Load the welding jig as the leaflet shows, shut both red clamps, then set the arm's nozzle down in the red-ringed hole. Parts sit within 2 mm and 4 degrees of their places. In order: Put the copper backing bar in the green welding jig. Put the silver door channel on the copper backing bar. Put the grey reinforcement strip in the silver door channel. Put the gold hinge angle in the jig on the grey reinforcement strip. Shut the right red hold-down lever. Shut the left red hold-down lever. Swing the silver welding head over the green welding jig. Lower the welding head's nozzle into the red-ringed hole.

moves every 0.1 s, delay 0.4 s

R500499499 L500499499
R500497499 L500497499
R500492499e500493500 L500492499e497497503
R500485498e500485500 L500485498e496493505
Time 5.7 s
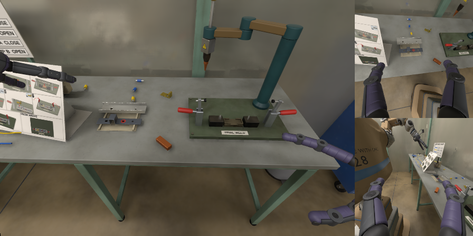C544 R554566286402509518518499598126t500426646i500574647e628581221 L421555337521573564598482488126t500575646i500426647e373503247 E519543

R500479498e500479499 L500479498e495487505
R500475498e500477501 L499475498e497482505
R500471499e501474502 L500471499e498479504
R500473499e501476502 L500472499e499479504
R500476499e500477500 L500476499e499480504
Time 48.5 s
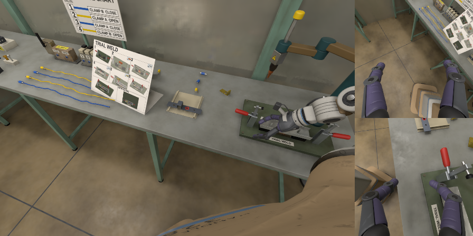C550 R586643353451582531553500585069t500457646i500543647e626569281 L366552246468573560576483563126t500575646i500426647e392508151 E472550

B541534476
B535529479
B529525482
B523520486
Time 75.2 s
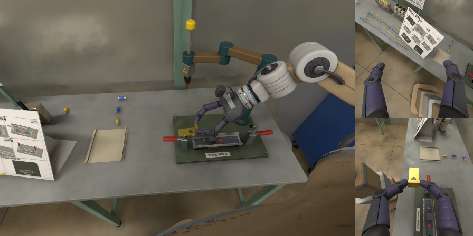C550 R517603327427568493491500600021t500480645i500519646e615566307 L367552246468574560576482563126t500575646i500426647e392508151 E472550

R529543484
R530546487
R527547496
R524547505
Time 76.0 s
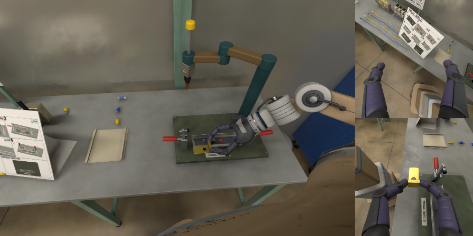C550 R532629325427568494491500600021t500480645i500519646e622569293 L366552246468573560576482563126t500575646i500426647e392508151 E472550

R497510538
R497508537
R498505529
R499502519
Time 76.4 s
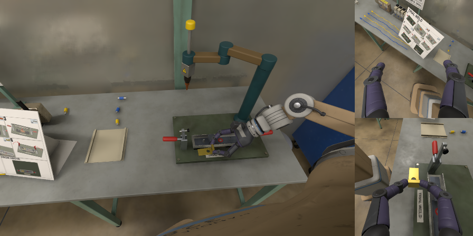C550 R537643332427568494491500600021t500480645i500519646e617576296 L366552246468573560576482563126t500575646i500426647e392508151 E472550

R500501511
R500500505
hold
hold
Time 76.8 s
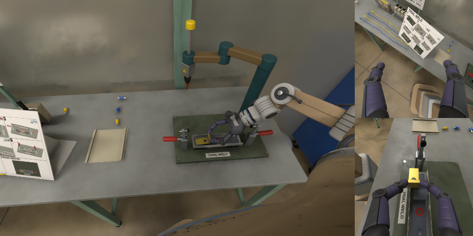C550 R536647347427568494492500600021t500480645i500519646e606579306 L366552246468573560576483563126t500575646i500426647e392508151 E472550

hold
hold
hold
R502498499
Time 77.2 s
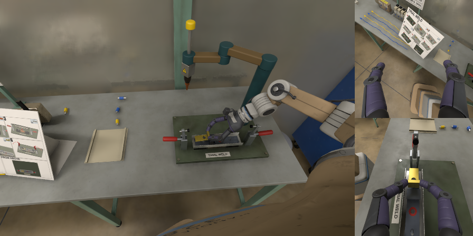C550 R535648351427568494492500600021t500480645i500519646e604579309 L367552246468573560576483563126t500575646i500426647e392508150 E472550

hold
hold
hold
R501499499500500501500
R501501499500501502500
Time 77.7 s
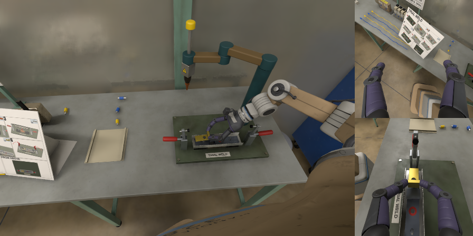C550 R536648351427568494492500600021t500480645i500519646e604579309 L367552246468573560576483563126t500575646i500426647e392508151 E472550

R501502499500501503500
R501503499
R501504499
R500504499
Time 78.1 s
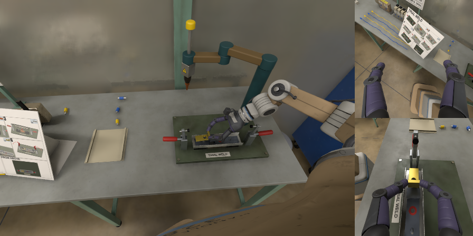C550 R536649351427568494492500600021t500480645i500519646e604579309 L367552246468573560576483563126t500575646i500426647e392508151 E472550

R501505498
R501498499500500500500
hold
hold
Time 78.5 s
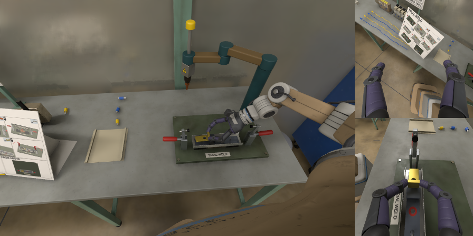C550 R536650352425566495493500600021t500480645i500519645e603580309 L367552246468573560576483563126t500575646i500426647e392508151 E472550

hold
R501499498
hold
hold
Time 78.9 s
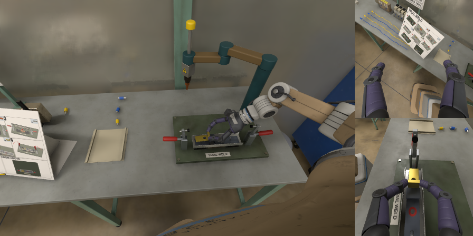C550 R536650352425566495493500600021t500480645i500519645e603580309 L366552246468573560576482563126t500575646i500426647e392508151 E472550

R499499498
R498499497501501499500
R499500497
R500502498501500500500
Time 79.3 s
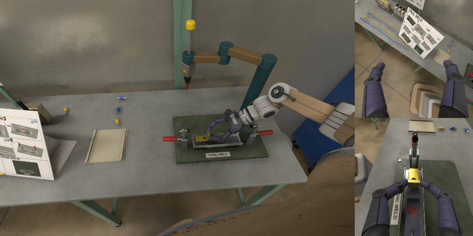C550 R536650352425566495493500600021t500480645i500519645e603580309 L367552246468573560576482563126t500575646i500426647e392508151 E472550

R501504499
R501506499
R501499499500500500500
hold
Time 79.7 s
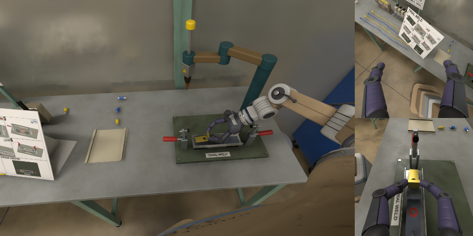C550 R536650351425566496494499600021t500481645i500519645e604580307 L367552246468573560576483563126t500575646i500426647e392508151 E472550

hold
hold
R501498499
hold
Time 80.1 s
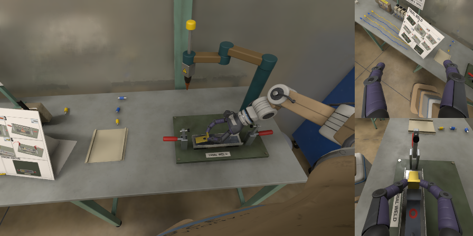C550 R536650351425566496493499600021t500480645i500519645e604580308 L366552246468573560576482563126t500575646i500426647e392508151 E472550

hold
R501497499
R501495499
R499494499500500500500
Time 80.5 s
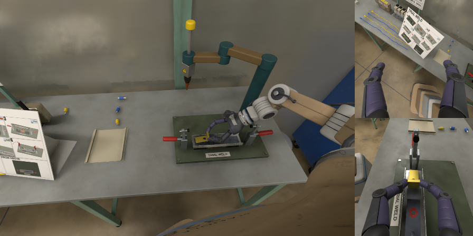C550 R536650351425566496493499600021t500480645i500519645e604580308 L367552246468573560576483563126t500575646i500426647e392508151 E472550

R497496499
R497499500
R498501500
R499502499
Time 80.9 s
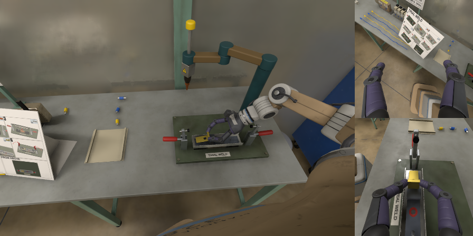C550 R536650351425566496493499600021t500480645i500519645e604580307 L367552246468573560576483563126t500575646i500426647e392508151 E472550

R500502499
R501502499
R502502499
R503502499
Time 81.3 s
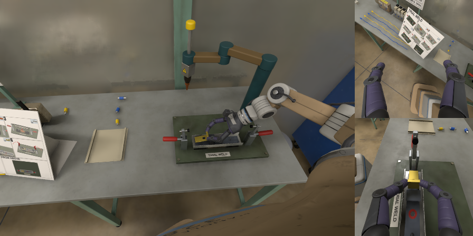C550 R535650351425566496493499600021t500480645i500519645e604580308 L366552246468573560576483563126t500575646i500426647e392508151 E472550

R503503499
R502503500
R502503499
R502503499
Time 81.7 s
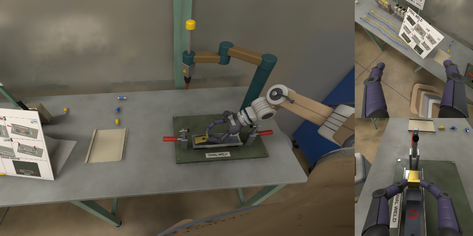C550 R535651351425566496493499600021t500480645i500519645e603581308 L367552246468573560576483563126t500575646i500426647e392508151 E472550

R502503499
R503503500
R503504499i500472487
R503504499
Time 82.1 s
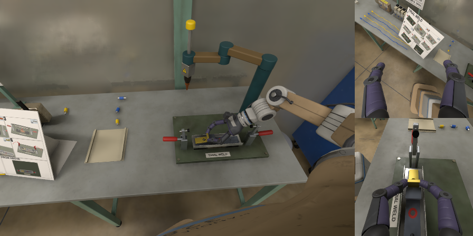C550 R536653351425566496493499600021t500480645i500519645e602581308 L367552246468573560576483563126t500575646i500426647e392508151 E472550

R503504499
R504505499
R501498499500500500500
hold
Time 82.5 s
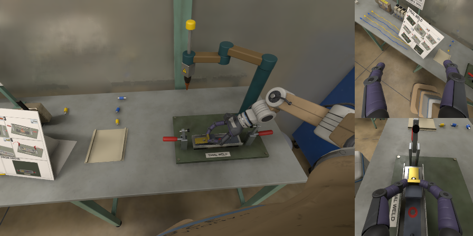C550 R536655352425566496493499600021t500480645i500519645e601581309 L367552246468573560576482563126t500575646i500426647e392508151 E472550

hold
hold
hold
hold
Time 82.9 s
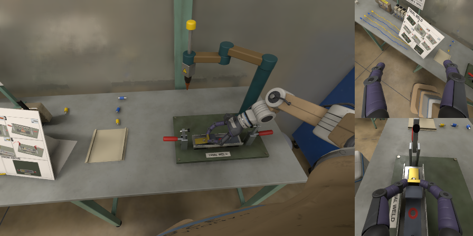C550 R536655352425566496493499600021t500480645i500519645e601582309 L367552246468573560576482563126t500575646i500426647e393508151 E472550

hold
R502500500
R502501500
R503502500
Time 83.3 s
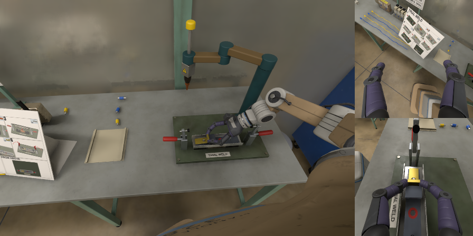C550 R536655352425566496493499600021t500480645i500519645e601582309 L367552246468573560576482563126t500575646i500426647e392508151 E472550

R503502500
R504503500
R504503500
R504504500
hold
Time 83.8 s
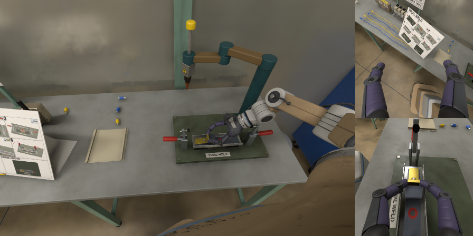C550 R536655352424565496493499600022t500480645i500519645e601582309 L367552246468573560576482563126t500575646i500426647e392508151 E472550

hold
R504502500t500516494i500478492
R503501500t500505498i500492498
R503500500t500499500i500501500
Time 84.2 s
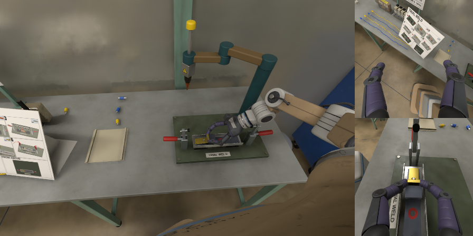C550 R536656352424565496493499600022t500480645i500519645e600582310 L367552246468573560576482563126t500575646i500426647e392508151 E472550

Rt500497500i500503500
R502500499t500496500i500505500
Rt500494500i500508500
Rt500494500i500507500
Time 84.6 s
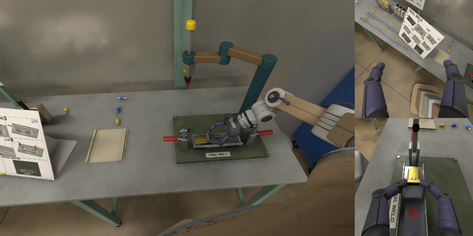C550 R536656352424565496493499600023t500479645i500519646e600582310 L367552247468573560576482563126t500575646i500426647e392508151 E472550

R501498499t500496500
Rt500499500i500502500
Ri500500501
hold
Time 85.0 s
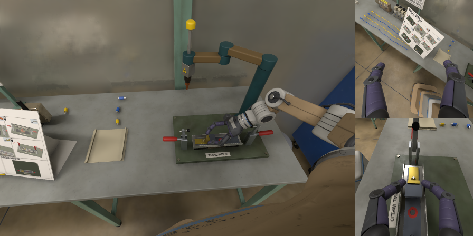C550 R537656352425566496493499600033t500474645i500524646e600582309 L367552246468573560576482563126t500575646i500426647e392508151 E472550

Ri500499500
hold
R499498499
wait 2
R500499499
hold
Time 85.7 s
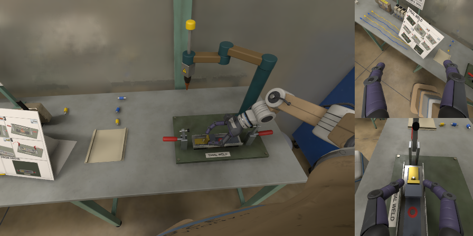C550 R537656352425566496493499600040t500471646i500528646e600582309 L367552246468573560576483563126t500575646i500426647e392508151 E472550

R500493498
R500482497
R500475492
R500472485
R501472472499500499500
R503474457499500498500
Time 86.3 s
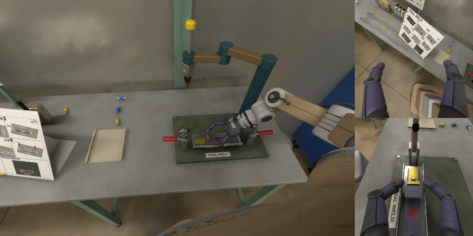C550 R536655352425566496493499600040t500471646i500528646e601582309 L367552246468573560576483563126t500575646i500426647e392508151 E472550

R506478451499503498500t500488500i500513500
R509481452499509500500t500476500i500525500e534485453
R514485458499516503500t500466500i500535500e526499435
R526489465500526504500t500466500i500536500e516511409
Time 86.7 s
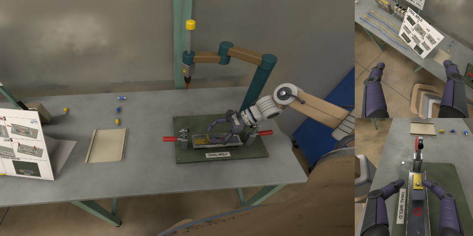C550 R536645346425567496494499600040t500471646i500528646e610578302 L367552246468573560576483563126t500575646i500426647e392508150 E472550

R542494471501533504500t500479500e505509392
R556498480501537504500e491503391
R564503488502537504500t500497500e471508401
R566507495502535503500e456517421
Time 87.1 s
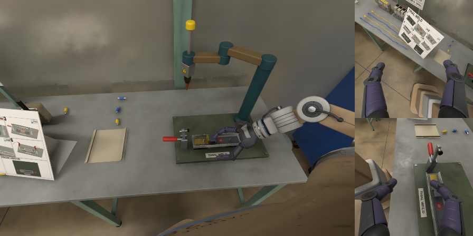C550 R539637328426567504505500600085t500448646i500550647e623574284 L366552246468573560576482563126t500575646i500426647e392508151 E472550

R564510500502533502500e456516444
R562513507502532502500
R562516512503532502500
R559517517503531502500
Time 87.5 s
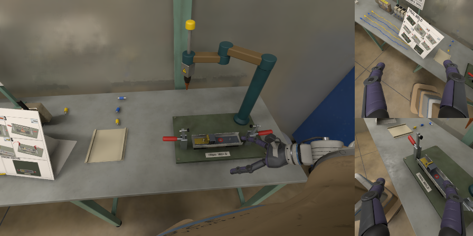C550 R560635321433563540551500586126t500427646i500574647e620577243 L366552247468573560576482563126t500575646i500426647e392508152 E472550

R556519521503532502500
R554522526503535501500
R548525531503536500500
R536527535503532500500e468534523
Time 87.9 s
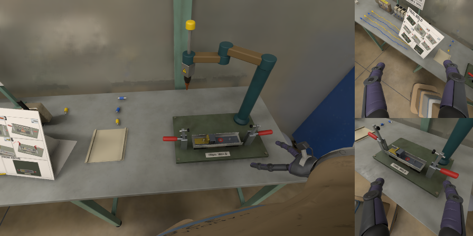C550 R583639323452560564580500559126t500425646i500574647e606582226 L366552247468573560576482563126t500575646i500426647e392508152 E472550

R526528537503527500500e473532531
R516526536501517500500e483525535
R508522533500508500500
R505518531
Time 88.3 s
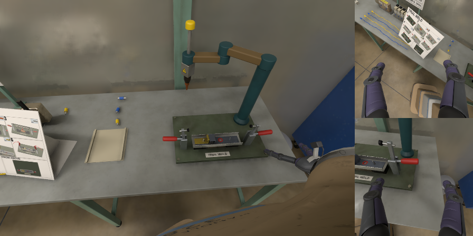C550 R609648334489555583599500513126t500425646i500574647e595592228 L366552247468573560576482563126t500575646i500426647e392508152 E472550

R503511524
R502494514
R500478505
R495467501
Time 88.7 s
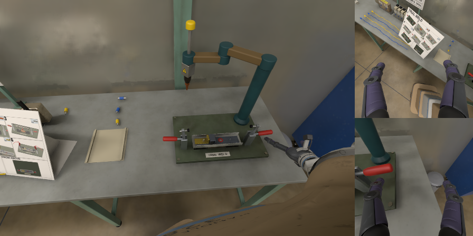C550 R618656347510553584599500488126t500425646i500574647e589602241 L366552247468573560576482563126t500575646i500426647e392508151 E472550

R488464500
R481466499
R475470499
R474479499t500499499
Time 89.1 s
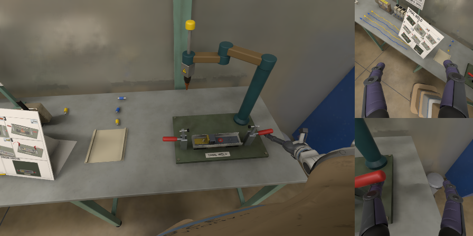C550 R619656355511553584599500487126t500425646i500574647e590603246 L366552247468573560576482563126t500575646i500426647e392508151 E472550

R477486499
R481492499
R484495499t500497499
R491497499
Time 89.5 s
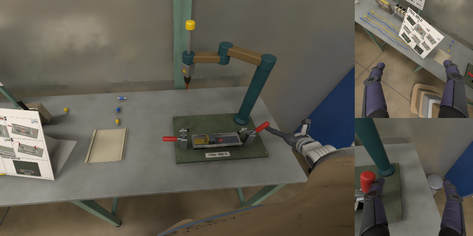C550 R613645355511553584599499487126t500426647i500574647e588603242 L366552247467573560576483563126t500575646i500426647e392508151 E472550

hold
hold
Rt500501500
hold
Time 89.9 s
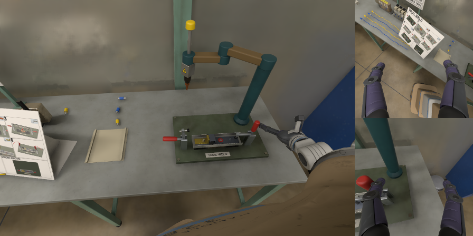C550 R605640354511553584599500487126t500427647i500574647e584604240 L366552246468573560576483563126t500575646i500426647e392508151 E472550

hold
R501500501
hold
R501500501
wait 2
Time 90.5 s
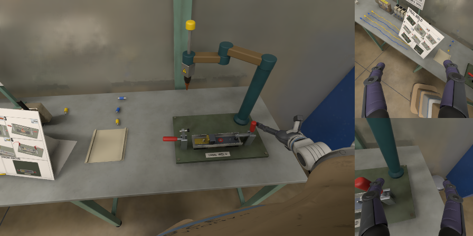C550 R603639354511553584599500487126t500426646i500574647e584604240 L366552247468573560576482563126t500575646i500426647e392508151 E472550

R505498497
R509496492
R508489481
R503483472
R500483472
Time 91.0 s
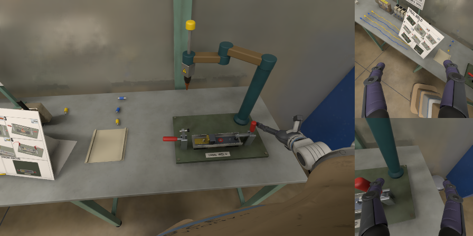C550 R603640355511553584599500487126t500426646i500574647e584604240 L366552247468573560576482563126t500575646i500426647e392508151 E472550

R499487480
R500493490
R501497497
hold
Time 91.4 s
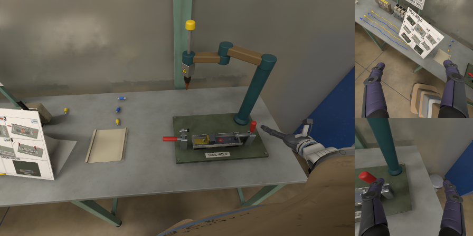C550 R606636348511553584599500487126t500426646i500574647e585600233 L366552247468573560576482563126t500575646i500426647e392508151 E472550

hold
L501498500
R500495500e502495499 L501494500e499497500
R500487500e502487500 L501486500e497491501
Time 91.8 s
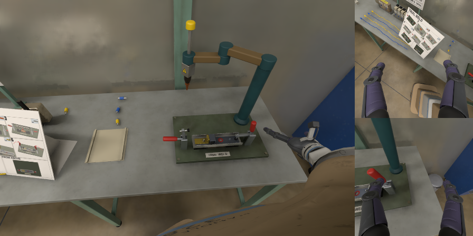C550 R606632342511553584599500487126t500426646i500574647e585598228 L366552247468573560576482563126t500575646i500426647e392508152 E472550

R501478500e501480500 L501478500e496484502
R501473500e501477500 L500472501e497479502
R501473501e501477500 L500472501e498479502
R501477501e500479501 L501477500e497481501
R500477501e499479501 L502478500e497481501
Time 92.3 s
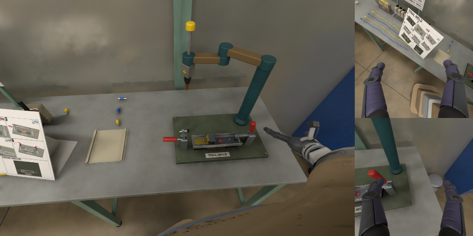C550 R605632342511553584599500487126t500426646i500574647e586597228 L366552246468573560576482563126t500575646i500426647e391508152 E472550

R500482500e496480501 L501482500e496484501
R500490500e496487501 L501489500e495491501
hold
hold
